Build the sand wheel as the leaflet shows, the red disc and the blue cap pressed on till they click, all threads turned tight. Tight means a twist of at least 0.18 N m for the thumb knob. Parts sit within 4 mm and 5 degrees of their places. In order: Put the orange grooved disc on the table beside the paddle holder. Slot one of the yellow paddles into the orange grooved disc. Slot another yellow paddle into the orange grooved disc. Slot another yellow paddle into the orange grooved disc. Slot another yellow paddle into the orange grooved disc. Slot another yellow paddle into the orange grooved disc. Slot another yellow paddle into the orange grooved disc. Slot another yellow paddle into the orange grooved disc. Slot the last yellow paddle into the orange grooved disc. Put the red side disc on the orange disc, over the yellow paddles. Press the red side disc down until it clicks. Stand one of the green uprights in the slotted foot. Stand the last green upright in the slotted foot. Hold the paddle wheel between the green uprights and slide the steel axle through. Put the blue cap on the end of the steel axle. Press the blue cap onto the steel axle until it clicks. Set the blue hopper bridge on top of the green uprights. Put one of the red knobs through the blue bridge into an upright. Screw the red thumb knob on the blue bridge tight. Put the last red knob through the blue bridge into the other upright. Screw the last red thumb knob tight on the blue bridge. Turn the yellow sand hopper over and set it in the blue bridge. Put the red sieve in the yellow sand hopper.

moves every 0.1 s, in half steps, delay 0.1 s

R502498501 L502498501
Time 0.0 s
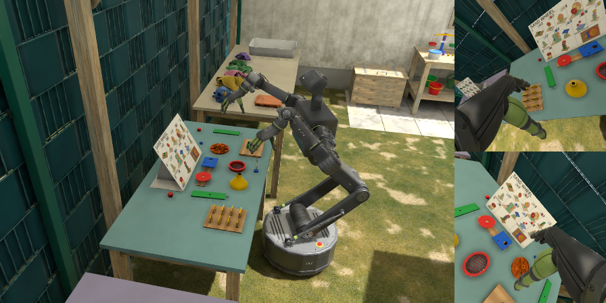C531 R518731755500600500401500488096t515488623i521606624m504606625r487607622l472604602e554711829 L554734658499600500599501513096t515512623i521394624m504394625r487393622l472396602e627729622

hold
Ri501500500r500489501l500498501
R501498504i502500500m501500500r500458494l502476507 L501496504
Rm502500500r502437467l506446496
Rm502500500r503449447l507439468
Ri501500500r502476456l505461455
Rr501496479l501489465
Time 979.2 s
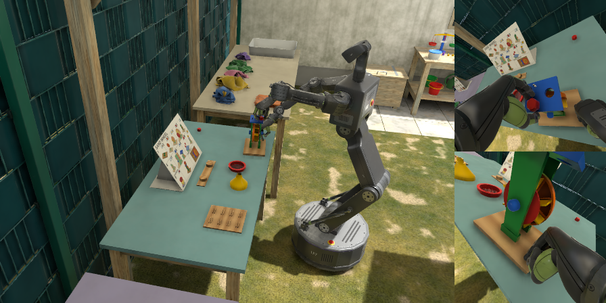C531 R568807812495595468403488479000t521544580i518541621m506544575r490540566l478538560e656727855 L562756793499600501593501537036t515479625i524428626m506428625r490460566l478461560e580686729

L504500501499424498500
Ri498501500 L502498501498446501500e508498544
Ri498502501 L502498501498470501500
L502496501500488500500e505490509
Ri498503501
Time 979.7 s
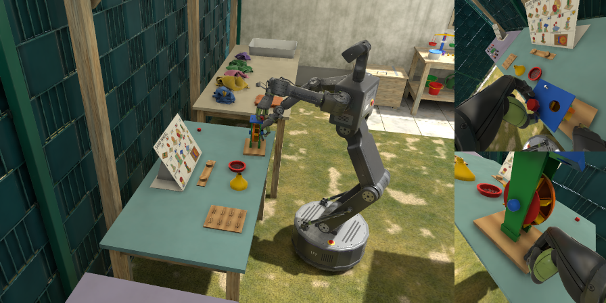C531 R568807812495595468403488479000t521544580i518541622m506544575r490540566l478538560e656727855 L562756793499600500555501584036t515479625i524428626m506428625r490460566l478461560e581687743

hold
hold
Ri497504501 L499500502
Ri497505501
Ri497506501
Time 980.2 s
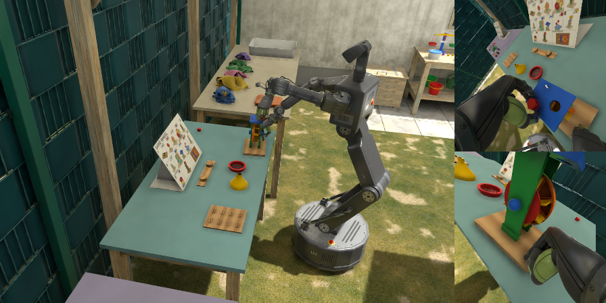C531 R569807812495595469403488479000t521542581i518541622m506544575r490540566l478538560e656727855 L562756793499600500554500584036t515479625i524428626m506428625r490460566l478461560e582686743

Ri496507502
hold
Ri496508502
Ri496509502
Ri495510503 Lt500496500i500504500m500503500
Lt500494500i500506500m500505500
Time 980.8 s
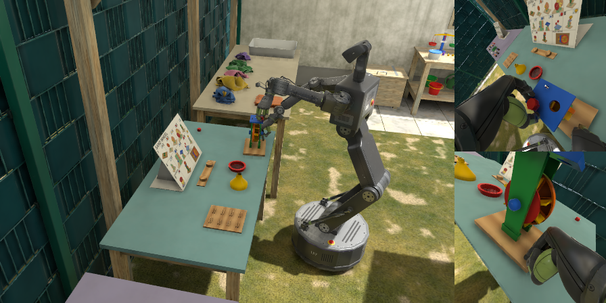C531 R569807812495595469403488479000t521542581i518542622m506544575r490540566l478538560e656727855 L562756793499600500554500584036t515479625i524428626m506428625r490460566l478461560e582686743

Ri495510503 Li500506500
Ri495510503 Lt500495500i500506500m500505500
Ri495511503 Lt500495500i500506500m500505500
Ri494513503 Lt501500500i500506500
Ri494515504 Li500501499m500502500
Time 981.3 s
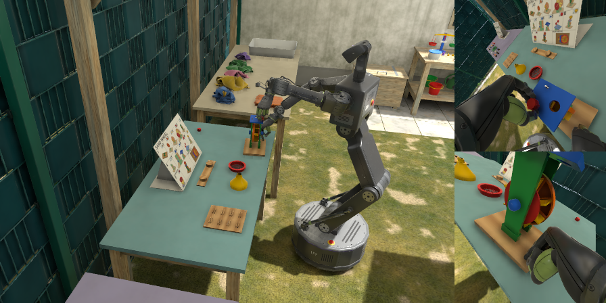C531 R569806812495595468403488479000t521543581i518542623m506544575r490540566l478538560e656727855 L562756793499600500554500584022t515473625i524436626m506435625r490460566l478461560e582686743

Ri493517504 Lt501492498i499504498m500502499r500500499l501500499
Ri493517504 Lt501484496i499506498m500503498r500500497l501500497
Ri493515504 Lt501479494i499509497m500506497
Ri492518504 Lt501482494i499510497m500507497r500500497
Ri493517504 L500498500500512500500t501483495r500500497l501499497
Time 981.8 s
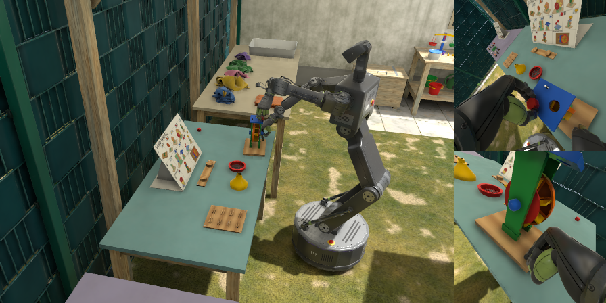C531 R569806812495595468403488479000t521544581i518543623m506544575r490540566l478538560e656726855 L562756794499600500554500584019t515471624i524436625m507435625r490460564l479461557e581686743

Ri492519504 L500498500500528500500t501484495m499508497
Ri492520504 L499498498500550500500r500500497
Ri492520504 L500498500500570500500r500500497l500500498
L502498499500584500500e497480436
Ri492517505 L501498498500590500500r500499497l500500498
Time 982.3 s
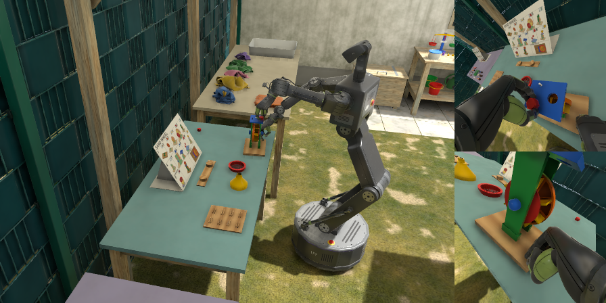C531 R569806812495595468403488479000t521544580i518546622m506544575r490540566l478538560e656727855 L562756794499600500584501554019t515471624i524437625m506436625r490460559l479460554e581685737

Ri493516505 L499498498500594500500
Ri493515505 L500498500500598500500e504500406
Ri494513504 L500498500499600498500r500499499l500499499
L500498500499596498500e513508408
Ri495511504 L499498498502586499500
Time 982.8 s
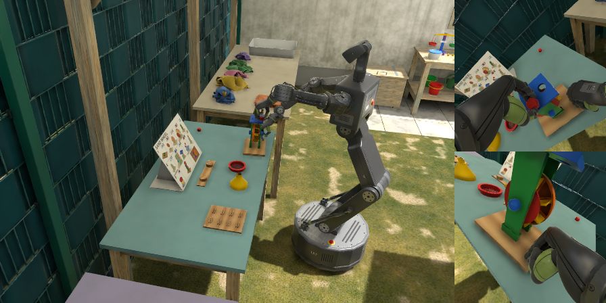C531 R569806812495595469403488479000t521544580i518544622m506544575r490540566l478538560e656727855 L562756793499600499594500466019t515471624i524437625m506436625r490459557l479460552e581683714

L500498500502576499500r499499499l500499499
Ri495509503 L500498500500566500500e509524456
Ri496508503 L500498500499558498500
L500498500499554498500
L501498502500552500500
